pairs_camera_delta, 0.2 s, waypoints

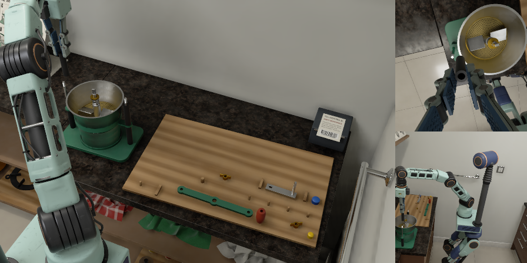R -404 -245 1427, 0 71 70, 94 24 -25, 18. Base. Camera 2013, 2 -71 -71

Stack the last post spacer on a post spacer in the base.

position x=-15 y=+7 z=+18 rotation rx=+0.2 ry=-0.3 rz=+0.3 grip=-18 | base forward=+0 left=+0 turn_left=+0.0
